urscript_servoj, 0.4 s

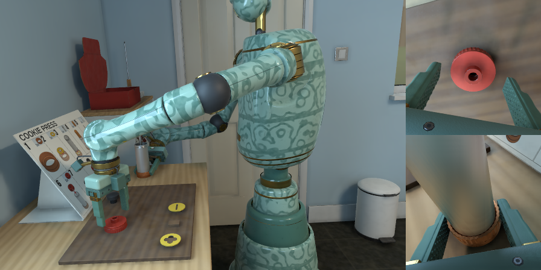R joints 27 10 -27 78 -126 60 -77, 533 -10 17, 35 82 -46, 92 -40 -1, 58. L joints 85 43 -101 60 -111 83 -39, 568 380 52, 0 -1 -100, -53 -85 1, 78. Torso joints 351. Base. Camera 373 1099 431, -7 -97 -25, -99 9 -5
servoj([0.4632, 0.1814, -0.4647, 1.3619, -2.2077, 1.0467, -1.3479]) # right
rq_move(120) # right
servoj([1.4848, 0.7515, -1.7572, 1.0444, -1.9453, 1.4524, -0.6804]) # left
rq_move(74) # left
set_torso([0.351])
set_base([0.000, 0.000, 0.0000])

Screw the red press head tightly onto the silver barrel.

servoj([0.4656, 0.1802, -0.4651, 1.3570, -2.2061, 1.0483, -1.3488]) # right
rq_move(143) # right
servoj([1.4321, 0.7201, -1.7467, 0.9837, -1.9331, 1.4028, -0.6882]) # left
set_base([0.000, 0.000, 0.0002])
